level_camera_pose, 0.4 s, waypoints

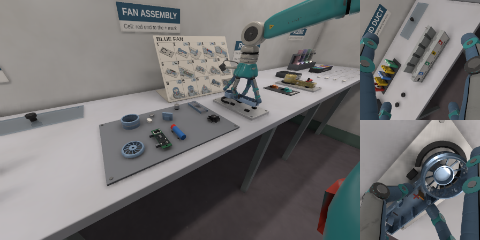R 251 200 528, 0 100 0, 86 0 51, 28, tips 0 -22 123, 83 0 119, 0 20 123, -84 0 118. L -411 -122 -168, -14 62 77, 98 -1 19, 126, tips 0 73 123, 73 0 123, 0 -73 123, -73 0 123. Base. Head -38 32. Camera 247, 0 52 85, 100 0 0
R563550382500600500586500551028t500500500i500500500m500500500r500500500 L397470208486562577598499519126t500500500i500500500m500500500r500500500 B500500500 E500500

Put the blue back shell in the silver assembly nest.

R563553382500600501586499551014t500516492i502500498m500479489 E502500
